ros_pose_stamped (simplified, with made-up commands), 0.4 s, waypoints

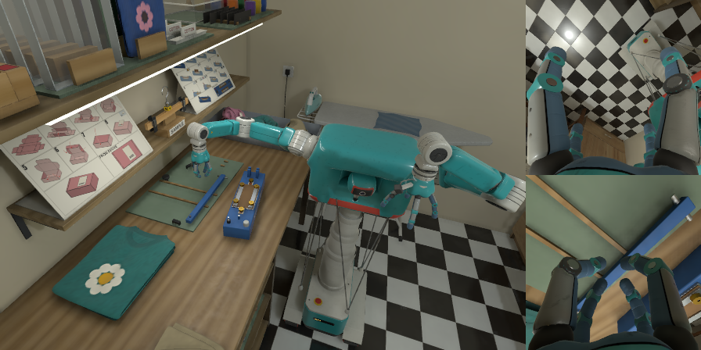R 180 -693 945, 0 1 -100, 10 100 1, 28, tips 0 -21 123, 20 0 123, 0 21 123, -20 0 123. L 398 131 1164, 1 0 -100, 0 -100 0, 126, tips 0 73 123, 73 0 123, 0 -73 123, -73 0 123. Base. Camera 1203 -96 1773, -78 -23 -58, -31 95 4
right_pose: {position: {x: 0.1802, y: -0.6925, z: 0.9451}, orientation: {x: -0.049, y: -0.999, z: -0.003, w: 0.001}}
right_gripper: {position: 0.0278}
right_thumb: {thumb_x: 0.0000, thumb_y: -0.0207, thumb_z: 0.1233}
right_index: {index_x: 0.0204, index_y: 0.0000, index_z: 0.1229}
right_middle: {middle_x: 0.0000, middle_y: 0.0205, middle_z: 0.1232}
right_ring: {ring_x: -0.0202, ring_y: 0.0000, ring_z: 0.1231}
left_pose: {position: {x: 0.3983, y: 0.1309, z: 1.1644}, orientation: {x: -1.000, y: 0.000, z: -0.004, w: 0.001}}
left_gripper: {position: 0.1261}
left_thumb: {thumb_x: 0.0000, thumb_y: 0.0727, thumb_z: 0.1231}
left_index: {index_x: 0.0728, index_y: 0.0000, index_z: 0.1231}
left_middle: {middle_x: 0.0000, middle_y: -0.0728, middle_z: 0.1231}
left_ring: {ring_x: -0.0728, ring_y: 0.0000, ring_z: 0.1231}
base: {forward: 0.0000, left: 0.0000, turn_left: 0.000}

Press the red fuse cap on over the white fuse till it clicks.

right_pose: {position: {x: 0.1663, y: -0.7148, z: 0.9450}, orientation: {x: -0.052, y: -0.999, z: -0.004, w: -0.002}}
right_gripper: {position: 0.0284}
right_index: {index_x: 0.0208, index_y: 0.0000, index_z: 0.1230}
right_middle: {middle_x: 0.0000, middle_y: 0.0211, middle_z: 0.1233}
right_ring: {ring_x: -0.0205, ring_y: 0.0000, ring_z: 0.1232}
left_pose: {position: {x: 0.3988, y: 0.1318, z: 1.1641}, orientation: {x: -1.000, y: 0.000, z: -0.001, w: 0.000}}
